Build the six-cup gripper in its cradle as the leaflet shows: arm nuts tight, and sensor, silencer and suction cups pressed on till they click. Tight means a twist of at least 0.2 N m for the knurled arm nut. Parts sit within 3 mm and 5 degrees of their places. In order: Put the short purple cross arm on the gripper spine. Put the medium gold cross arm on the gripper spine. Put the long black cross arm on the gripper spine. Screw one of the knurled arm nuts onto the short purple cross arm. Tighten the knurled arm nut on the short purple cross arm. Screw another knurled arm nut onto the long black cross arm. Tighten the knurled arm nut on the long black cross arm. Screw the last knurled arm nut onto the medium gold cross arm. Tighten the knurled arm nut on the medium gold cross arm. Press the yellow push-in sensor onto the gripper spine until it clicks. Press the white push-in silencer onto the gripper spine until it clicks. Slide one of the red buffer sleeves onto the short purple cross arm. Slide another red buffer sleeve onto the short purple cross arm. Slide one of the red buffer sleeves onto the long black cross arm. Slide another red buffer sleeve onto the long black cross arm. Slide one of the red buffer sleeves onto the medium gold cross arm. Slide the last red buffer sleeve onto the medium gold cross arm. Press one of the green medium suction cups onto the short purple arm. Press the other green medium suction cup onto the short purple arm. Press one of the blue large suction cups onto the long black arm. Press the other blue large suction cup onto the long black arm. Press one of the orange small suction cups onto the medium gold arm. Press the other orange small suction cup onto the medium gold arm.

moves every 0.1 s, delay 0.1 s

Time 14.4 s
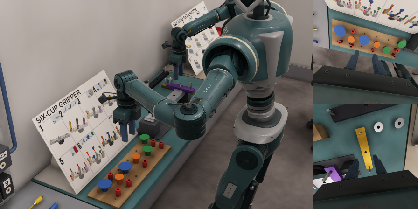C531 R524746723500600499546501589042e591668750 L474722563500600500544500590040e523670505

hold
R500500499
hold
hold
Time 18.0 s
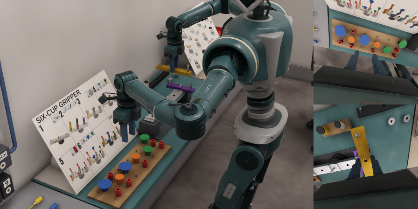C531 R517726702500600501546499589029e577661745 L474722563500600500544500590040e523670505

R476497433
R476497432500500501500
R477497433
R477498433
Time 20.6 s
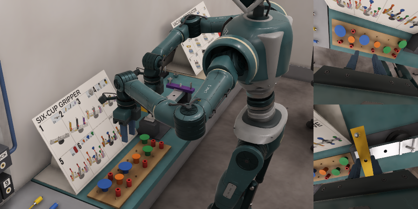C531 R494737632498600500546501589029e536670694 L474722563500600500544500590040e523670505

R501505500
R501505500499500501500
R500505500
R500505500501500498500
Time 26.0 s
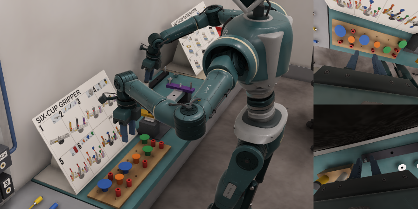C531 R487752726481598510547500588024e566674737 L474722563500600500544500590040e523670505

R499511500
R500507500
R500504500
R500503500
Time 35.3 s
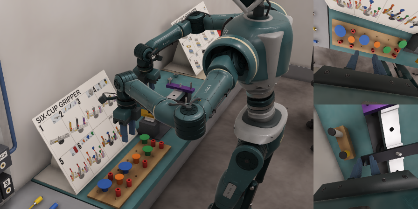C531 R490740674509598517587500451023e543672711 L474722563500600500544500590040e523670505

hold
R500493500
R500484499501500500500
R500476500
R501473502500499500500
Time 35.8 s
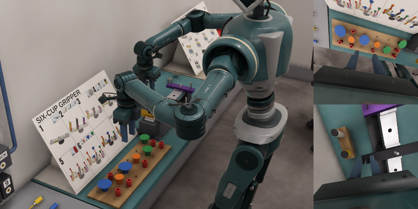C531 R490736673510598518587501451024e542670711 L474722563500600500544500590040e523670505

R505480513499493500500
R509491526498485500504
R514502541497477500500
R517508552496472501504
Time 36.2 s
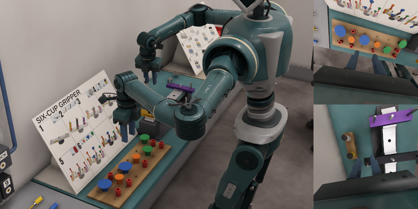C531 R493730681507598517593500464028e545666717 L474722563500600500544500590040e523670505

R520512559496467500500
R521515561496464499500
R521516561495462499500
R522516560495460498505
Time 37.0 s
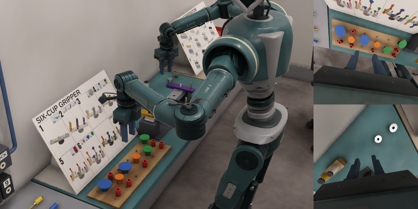C531 R509741727496600506582500557035e580667746 L474722563500600500544500590040e523670505

R512523533498470497500
R509523522498476497500
R504520512499485498500
R502515505
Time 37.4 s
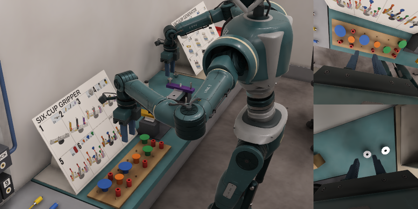C531 R514751743499600500548500588039e585671748 L474722563500600500544500590040e523670505

R500507501
hold
R500500500
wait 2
R499504501
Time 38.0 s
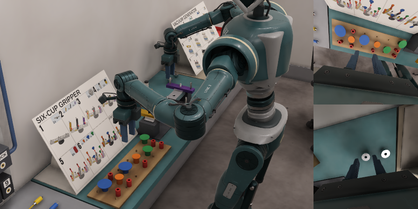C531 R515754743500600501546500589039e585672747 L474722563500600500544500590040e523670505

R499509501
R499513501
R499514501
R500510500
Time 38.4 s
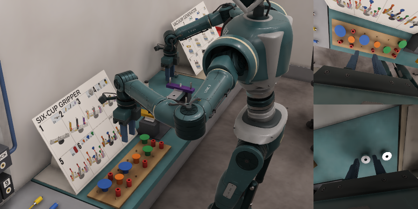C531 R514758744500600501546500589039e584674747 L474722563500600500544500590040e523670505

R500506500
R500503500
R500503500
R500502500
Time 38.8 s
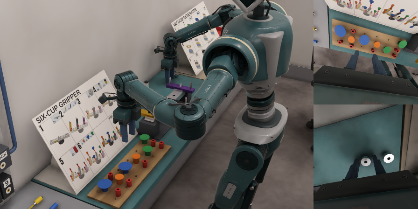C531 R514761744500600501546500589039e583675746 L474722563500600500544500590040e523670505

hold
hold
R500500500499500500461
hold
hold
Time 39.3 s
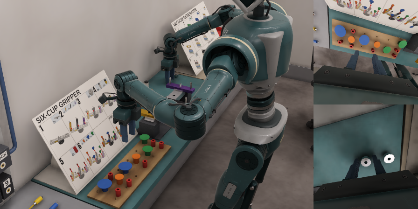C531 R514761744500600500546500589037e583676746 L474722563500600500544500590040e523670505

hold
hold
hold
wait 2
R501492498500499500500
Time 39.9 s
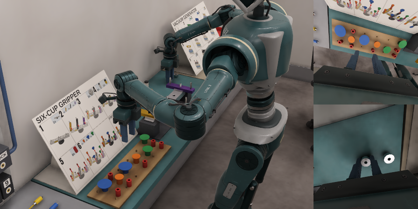C531 R514761744500600500546500589026e583676746 L474722563500600500544500590040e523670505

R502483494500497500500
R503474481500492500500
R506468465500486499500
R509464452500480499500e503480504
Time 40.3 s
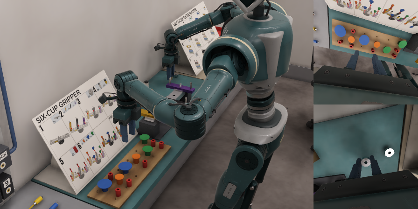C531 R515754738499600500539500592026e585673747 L474722563500600500544500590040e523670505

R511463445500477500500
R513464442500475500500
R512465441499474499500
R511469444499475499500
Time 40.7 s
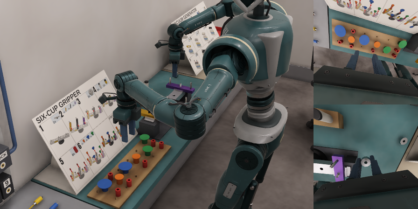C531 R520740719499600501511499599026e586665749 L474722563500600500544500590040e523669505

R510476448500476499500
R509488457500479499500
R507500466499482500500
R504508480499489500500
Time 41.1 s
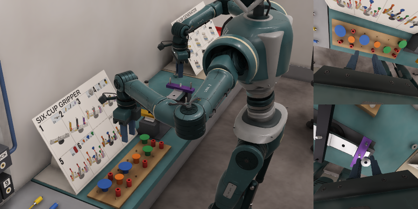C531 R524730696500600501474499597026e580662746 L474722563500600500544500590040e523669505

R502511491
R500508498500499500500
hold
hold
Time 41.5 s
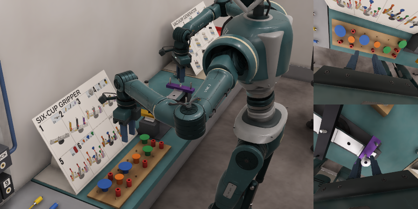C531 R525734692500600500468500595026e577664745 L474722563500600500544500590040e523669505

hold
R500500500
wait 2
R500501500
R499502499
R499504499
R500505500
R500506500
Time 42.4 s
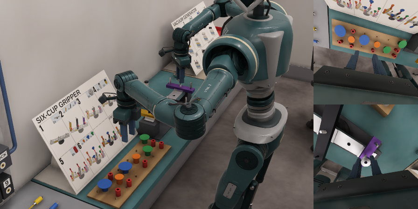C531 R525735692500600500468500595026e577665745 L474722563500600500544500590040e523669505

R500506500
R500506500
R500506500
R500506500
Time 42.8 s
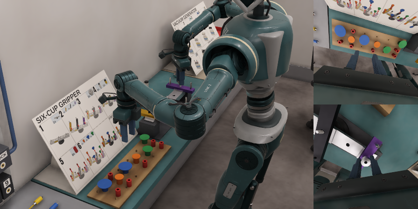C531 R525737692500600500468500595026e576666745 L474722563500600500544500590040e523669505

R500506500
R500506500
R500500500
hold
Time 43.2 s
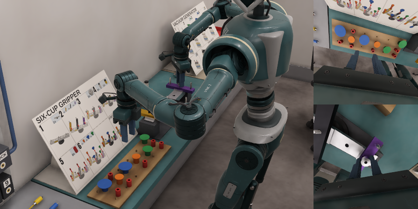C531 R525739692500600500468500595026e576667744 L474722563500600500544500590040e523669505

hold
hold
hold
hold
R500500500500504500500
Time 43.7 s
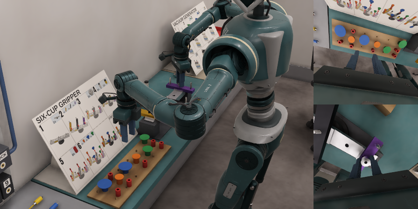C531 R525739692500600500468500595026e576667744 L474722563500600500544500590040e523669505

R500500500500524500500
R500500500500547500500
R500500500500559500500
R500500499500561500500
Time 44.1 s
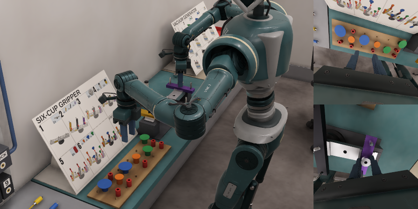C531 R525739692500600500500500600026e577668744 L474722563500600500544500590040e523669505

R500500499500561500500
R500500499501561500500e500505499
R500500499501561500500
R499500499501560500500
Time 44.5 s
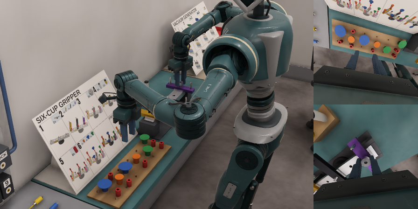C531 R525739692500600500577500564026e578671744 L474722563500600500544500590040e523669505

R499500498501560500500
R499500498501561500500
R499500498501561500500e500506499
R499500498500561501500
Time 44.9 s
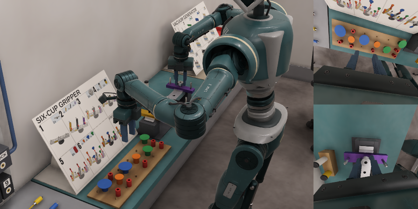C531 R525739693501600500596500471026e579674744 L474722563500600500544500590040e523669505

R498500498500561501500
R498500498501561501500
R498500498501561501500e500507498
R498500499501561501500
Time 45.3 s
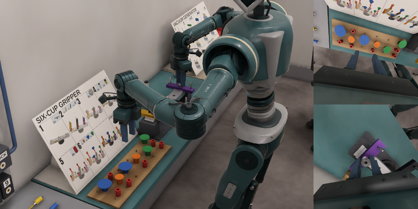C531 R526739692501600500539500408026e579677744 L474722563500600500544500590040e523669505

R497500499501561501500
R497500499501561501500
R497500499501561501500
R498500499502561501500e500506498
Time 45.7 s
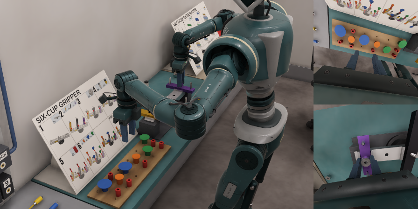C531 R526739692501600499454499411026e580681743 L474722563500600500544500590040e523669505

R498500500502561501500
R498500500502561500500
R498500500501561500500
R498500500501557500510
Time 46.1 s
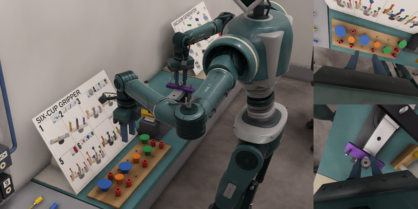C531 R525739692500600500402500478026e581684742 L474722563500600500544500590040e523669505

R498500500501537500509
hold
hold
R501500500500496500500
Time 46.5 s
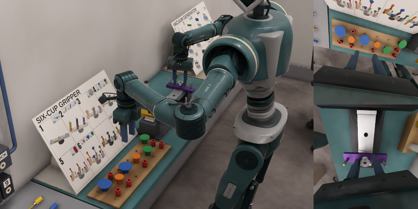C531 R525740692500600500402500522035e582687741 L474722563500600500544500590040e523669505

R501500500500476500500
R500500500500454500500
R500500500499443500500e497488503
R500500500499441499500
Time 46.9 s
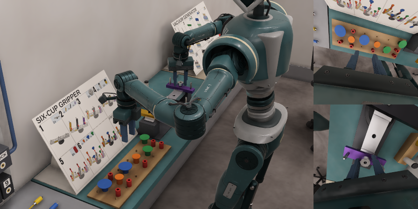C531 R525740692500600500402500479035e581686742 L474722563500600500544500590040e523669505

R500499501500441500500
R500500500499440500500
R500500500499440500500
R500500500500441500500
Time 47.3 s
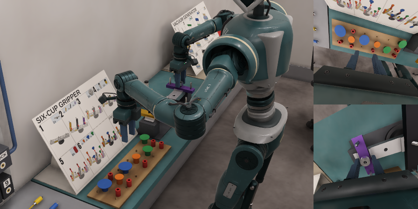C531 R525739692500600500443500418035e580681743 L474722563500600500544500590040e523669505

R500500500500441500500
R500500500500440499500
R500500500499440499500e497489502
R500500500499441500500
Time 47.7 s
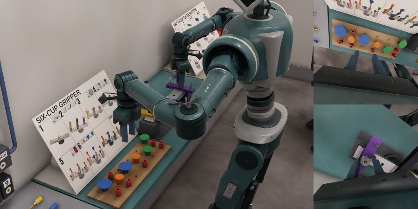C531 R525740692500600500535500406035e579678743 L474722563500600500544500590040e523669505

R500500501499441500500
R500500500499440500500
R500500500500440500500
R500499500500441500500
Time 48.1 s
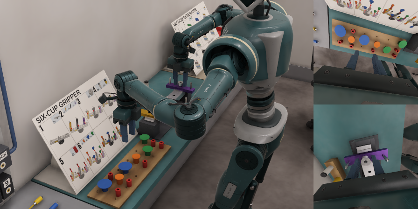C531 R525740692500600500594500465035e579675744 L474722563500600500544500590040e523669505

R500500500500441499500
R500500500499441499500
R500500500499440500500e497490500
R500500500499440500500
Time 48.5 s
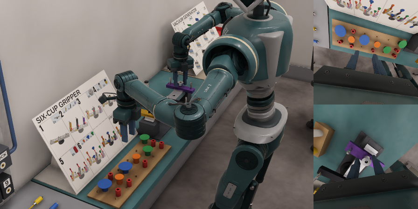C531 R525739692500600500593500538035e578672744 L474722563500600500544500590040e523669505

R500500500500440500500
R500500500500445499500
R500500500500464500500
hold
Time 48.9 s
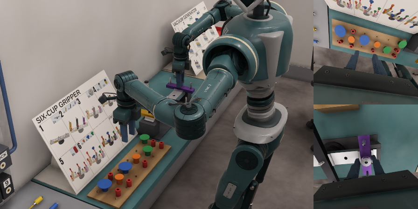C531 R525739692500600500527500596035e577669744 L474722563500600500544500590040e523669505

hold
hold
R500500500500500499465
hold
R500500500500500500500
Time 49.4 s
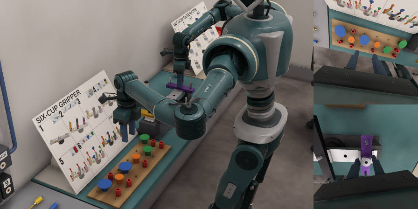C531 R525740692500600500522500598032e577669744 L474722563500600500544500590040e523669505

hold
hold
hold
R500500499500513500500
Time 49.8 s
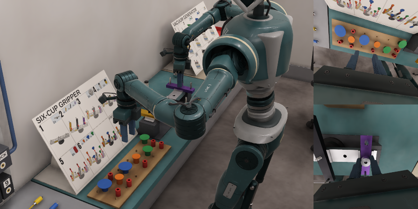C531 R525740692500600500522500598025e577669744 L474722563500600500544500590040e523669505

R500500499500535500500
R500500499500553500500
R500500499500559501500
R500500499501560501500e501503500
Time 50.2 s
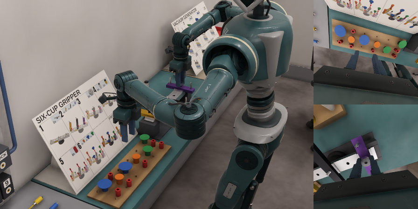C531 R525740692500600500568500573024e577670744 L474722563500600500544500590040e523669505

R499500499501560500500
R499500498501561500500
R499500498501561500500
R499500498501560500500
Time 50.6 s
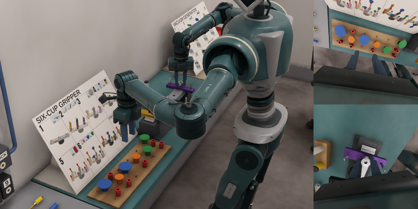C531 R525740693500600500600500507024e578672744 L474722563500600500544500590040e523669505

R499500498500560501500
R498500498500560501500
R498500498501560501500
R498500498501561501500
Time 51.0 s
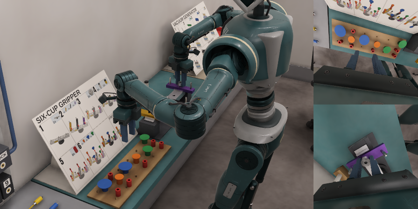C531 R525740692501600500563499422024e579676744 L474722563500600500544500590040e523669505

R498500499501561501500e501505499
R498500499501560501500
R498500499501560501500
R497500499501560501500
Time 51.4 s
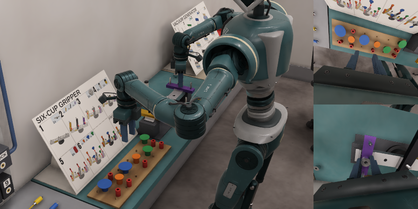C531 R526740692501600499493499400024e580679744 L474722563500600500544500590040e523669505

R498500499502560501500
R498500500502561501500
R498500500501561500500e500507498
R498500500501560500500
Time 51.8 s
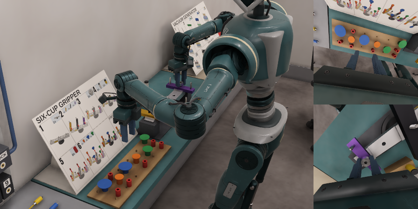C531 R525740692500600499414500449024e581683743 L474722563500600500544500590040e523669505

R498500500501560500500
R498500500501548500511
R499500500501525500500
hold
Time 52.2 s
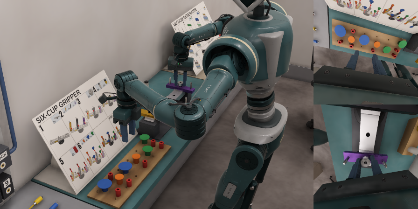C531 R525740692500600499401500516028e582686742 L474722563500600500544500590040e523670505

hold
R500500500500488500500
R500500500500465500500
R500500500500447500500
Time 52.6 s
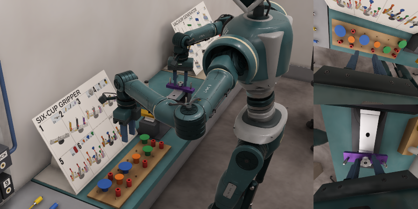C531 R525740692500600499400500510035e582686742 L474722563500600500544500590040e523670505

R500500500500441499500
R500499501500441499500
R500500500499441500500e498488503
R500500500499440500500
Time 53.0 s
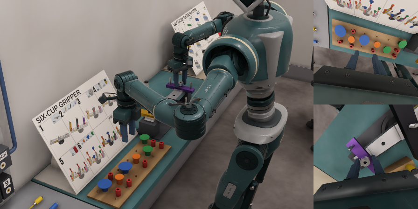C531 R525740692500600500426500433035e581683742 L474722563500600500544500590040e523670505

R500500501500440500500
R500500500500440500500
R500500500499441500500
R500500500499441499500
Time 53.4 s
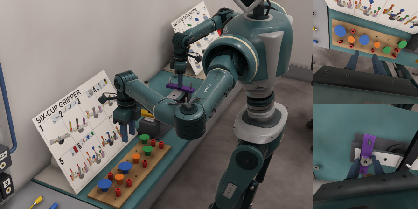C531 R525740692500600500492500400035e580679743 L474722563500600500544500590040e523669505

R500500501500441499500
R500499500499440500500
R500500500499440500500e499491502
R500500500499441500500
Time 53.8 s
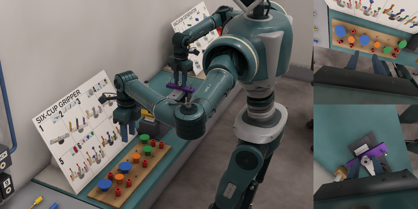C531 R525740692500600500577500437035e579676744 L474722563500600500544500590040e523669505

R500500500500441500500
R500500500500440500500
R500500500499440499500
R500500500499440499500e496489500
